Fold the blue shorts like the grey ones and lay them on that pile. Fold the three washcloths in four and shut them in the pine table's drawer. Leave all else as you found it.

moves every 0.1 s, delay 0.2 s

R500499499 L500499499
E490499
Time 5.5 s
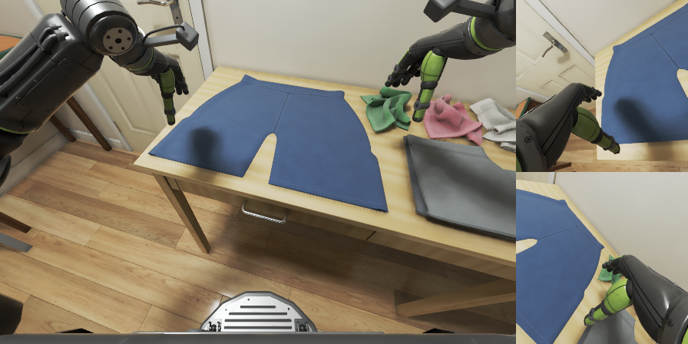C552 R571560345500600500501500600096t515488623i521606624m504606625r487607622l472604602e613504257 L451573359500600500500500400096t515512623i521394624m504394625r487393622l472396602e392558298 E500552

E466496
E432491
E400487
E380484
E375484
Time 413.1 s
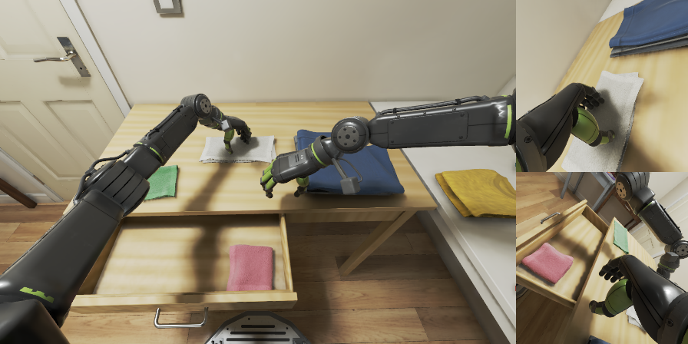C549 R515613332496600507400496500054t515512624i521582626m504581626r488582622l472584609e600534297 L481629394507600497429503430060t515491624i521416625m504415625r487415622l472413609e432581310 E500549

L500504498501499500500
L500502499
L499501499
hold
L499500498
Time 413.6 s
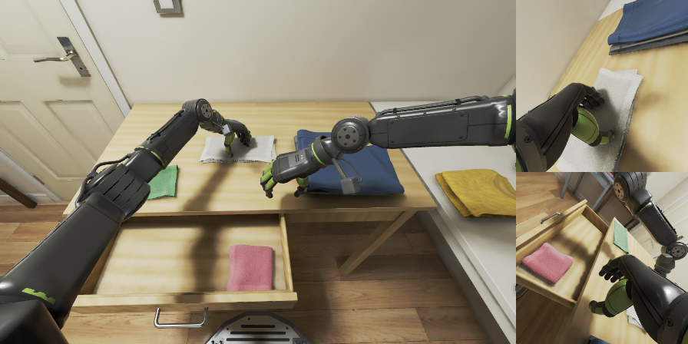C549 R515613332496600507400496500054t515512624i521582626m504581626r488582622l472584609e600534297 L480632394507600498429504429060t515491624i521416625m504415625r487415622l472413609e432583309 E500549

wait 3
Lt500500501
hold
L500500499
L500501499t501501500
hold
Li500501500r500504500l500503500
Lt500496500i500504500m500502500r500507500l500507500
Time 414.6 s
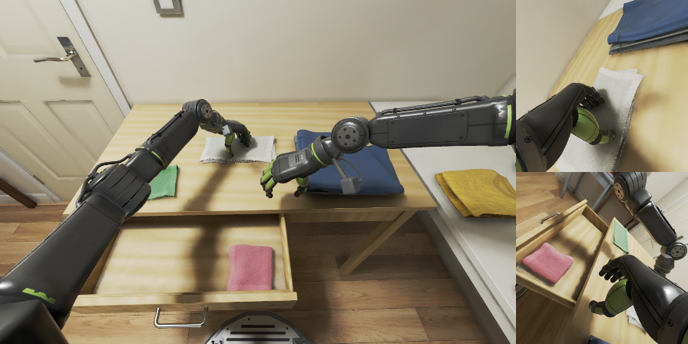C549 R515613332496600507400496500054t515512624i521582626m504581626r488582622l472584609e600534297 L480632394507600498429504429060t515491625i521416625m504415625r487415622l472413609e432583309 E500549

Lt500495500
L499501498t500496500
Li500502500m500502500r500503500l500502500
hold
Lt500499500m500502500r500502500l500502500
L500501499m500502500r500502500
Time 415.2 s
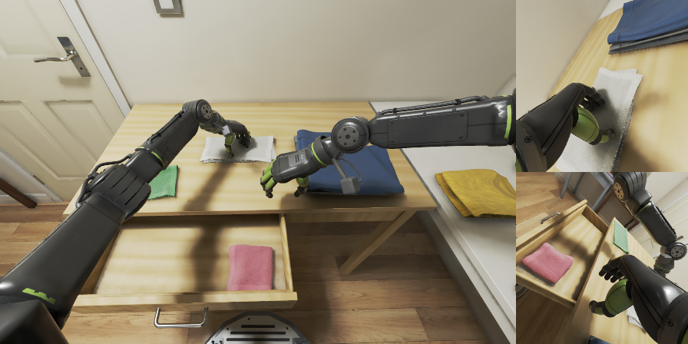C549 R515613332496600507400496500054t515512624i521582626m504581626r488582622l472584609e600534297 L480632394507600498429504429054t515488625i521420625m504418625r487423622l472421609e432583309 E500549

hold
Ll500501500
L499500496
L499499492
L498499488i500501500r500501500
L497500484m500501500l500501500
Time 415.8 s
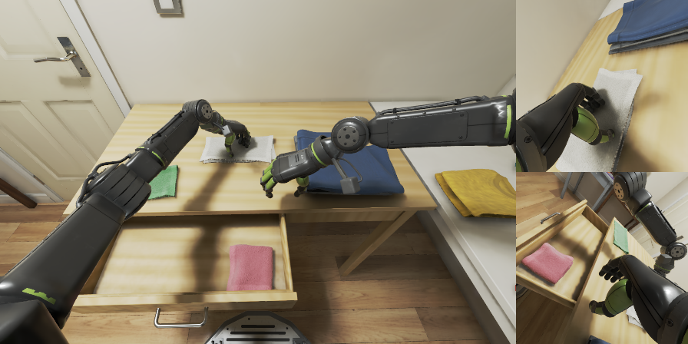C549 R515613332496600507400496500054t515512624i521582626m504581626r488582622l472584609e600534297 L480632393507600498429504429053t514488625i521421625m504419625r487425622l472423609e430584309 E500549

L497500481t501500500r500501500
L497501480i500501500m500502500r500501500l500501500
L497501481t501500500l501501500
L497501481i500501500r500501500
L497501481499501500500t501500500i500501500r500501500l500501500
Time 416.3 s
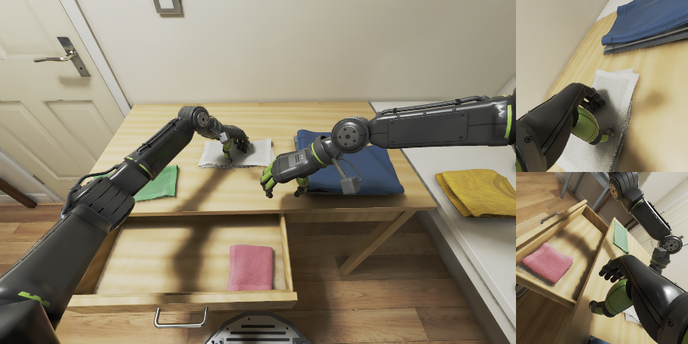C549 R515613332496600507400496500054t515512624i521582626m504581626r488582622l472584609e600534297 L479632386507600498429504429051t514486625i521421625m504420625r487426622l472424609e423588305 E500549

L497501481m500501500l500501500
L497501481i500501500r500501500l500501500
L497501481l500501500
L497501481t501500500i500501500m500501500r500501500
L497501480i500501500
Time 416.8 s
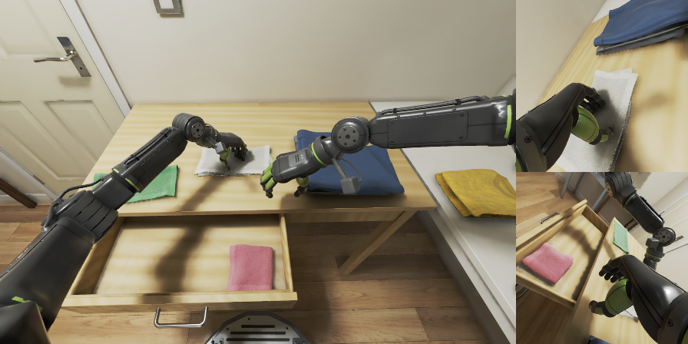C549 R515613332496600507400496500054t515512624i521582626m504581626r488582622l472584609e600534297 L478632377507600498429504430049t515485624i521422625m504421625r488427622l472425609e414592300 E500549

L497502480m500501500l500501500
L497501481i500501500m500501500r500501500
L497501481
L498501481i500501500m500501500
L497501481i500501500
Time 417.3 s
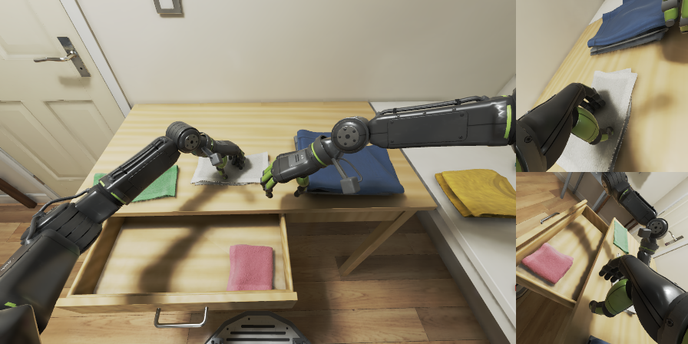C549 R515613332496600507400496500054t515512624i521582626m504581626r488582622l472584609e600534297 L477632366507600498429504430047t515484624i521423625m504422625r488428622l472427609e406595293 E500549

L497502481t500500501m500501500
L497501482l500501500
L498501483i500501500m500501500r500501500
L498501485t501500500i500502500m500502500r500502500l500502500
L498501489
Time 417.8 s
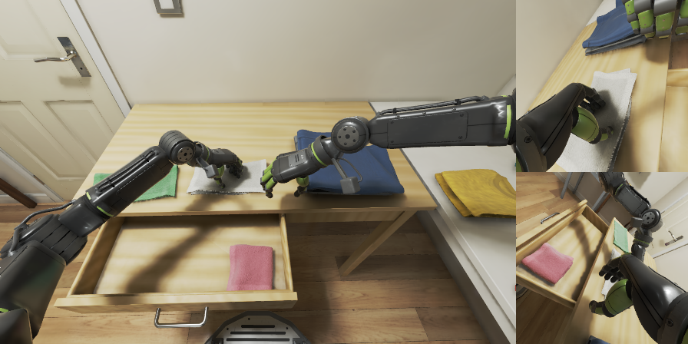C549 R515613332496600507400496500054t515512624i521582626m504581626r488582622l472584609e600534297 L475632358507600498429504430045t514483625i521424625m504423625r488429622l472427609e402596289 E500549

L499501493i500502500m500502500
L500501496t501500500m500502500r500501500l500501500
Lr500501500
Li500501500
Li500502500m500501500r500501500l500501500
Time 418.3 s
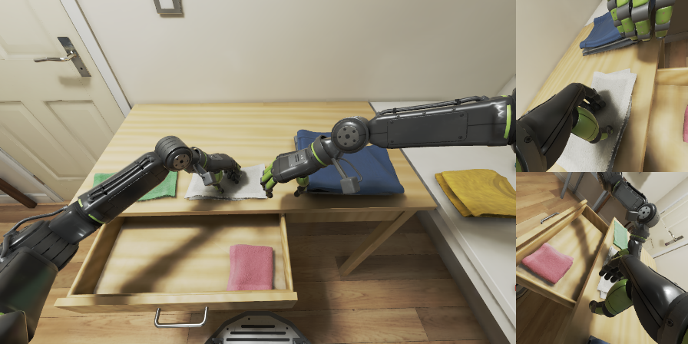C549 R515613332496600507400496500054t515512624i521582626m504581626r488582622l472584609e600534297 L475632353507600498429503430041t514481624i521426625m504425625r488431622l472429609e399596287 E500549

R499499500t500503500i500498500m500499500r500497500l500497500 L501497500500501499500i500501500l501500500
R497500502t500510499i500495499m500497499 L502489502500503499500t501502500i500498500m500499500r500496500l500496500
R495501505t500504500i500498500m500498500 L505484505500506499500t501503500i500495500m500497500r500491500l500491500
R494502507t501511499i500494500m500496500 L508483508500509500500t500503500i500495500m500496500r500490500l500491500
R493503507t500497500i500500501m500499500 L510487509500511500500r500494500
R492503507i500501500 L510491510500513500500
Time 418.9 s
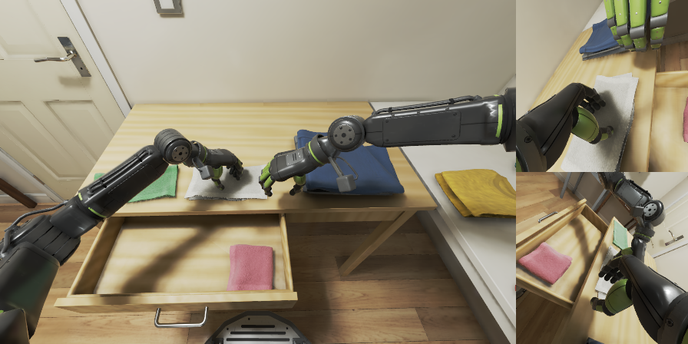C549 R514614334496600507400496501045t515518624i521578625m504579625r488579622l472581609e599535298 L476628355508600497424504435045t515483624i521424625m504424625r488425622l472423609e400595289 E500549

R492504506 L512494510500515500500
R492504506 L513495511500515500500
R492504507 L513496511500515499500
R491505507 L512497510501515500500
R489506507 L512498509501514500500
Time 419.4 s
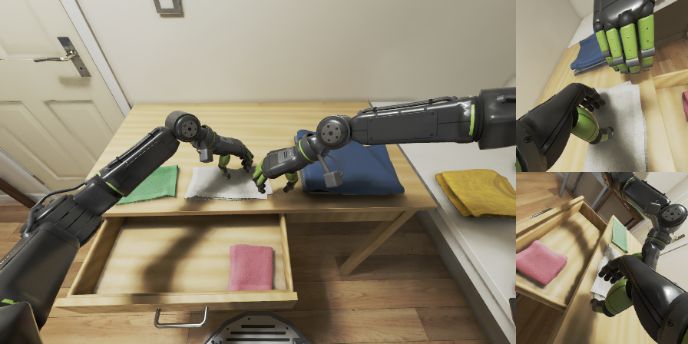C549 R509617338496600507400496500047t515516624i521578625m504578625r488579622l472581609e594537302 L483625361507600494410503457048t515485625i521422625m504422625r488421622l472420609e409591297 E500549

R488507508 L513498508500514500500
R487508510e484509510 L513500507500513500500
R485511511500499500500e481511511 L513502507501512500500
R484512512 L512504506501512500500
R483513511 L512505504500511500500
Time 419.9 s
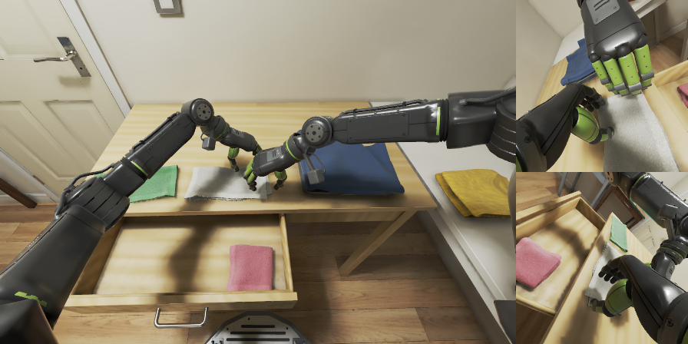C549 R503621343496600507400496500047t515516624i521578625m504578625r488579622l472581609e588541306 L489625366505600493402504482048t515485625i521422625m504422625r488421622l472420609e421587305 E500549

R486511510 L510504503500508500500
R489508507501499501500 L507503502500506500500
R493504504 L504501501501504500500
R497501501 L502500499
hold
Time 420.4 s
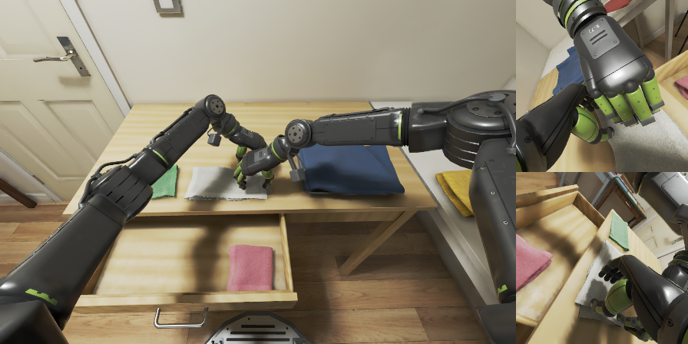C549 R495627348496600507400496498047t515516624i521578625m504578625r488579622l472581609e579548311 L495627368504600492400504498048t515485625i521422625m504422625r488421622l472420609e433584309 E500549

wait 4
R501498499
hold
hold
hold
R499501499 L499501499
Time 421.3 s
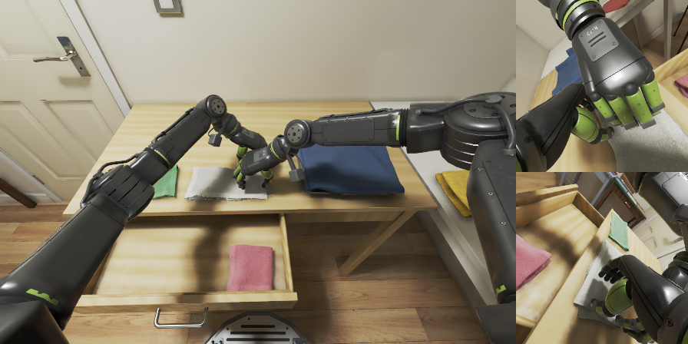C549 R495627349496600507400496498047t515516624i521578625m504578625r488579622l472581609e579549311 L495627368504600493400504499048t515485625i521422625m504422625r488421622l472420609e434583309 E500549

R499503499500500499500 L499503499
R498505498 L499505498
R498506498 L498505498
R498506498500501500500 L498505498
R498505499 L498504499
R499504498 L499503499500500501500
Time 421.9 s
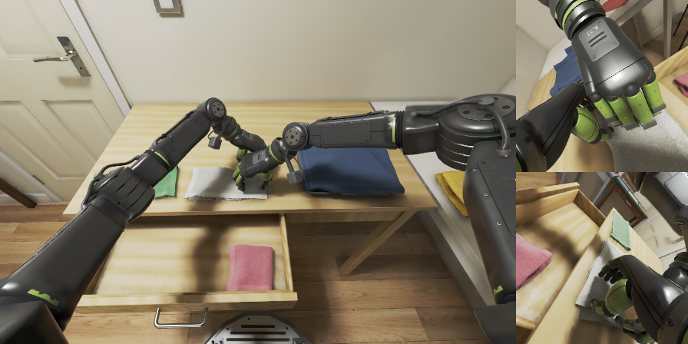C549 R495630349496600507400497498047t515516624i521578625m504578625r488579622l472581609e577550311 L494630368504600493400504499048t515485625i521422625m504422625r488421622l472420609e434584309 E500549

R500503498500500499500 L499502498
R500501499
hold
L500499499
Rt500499501
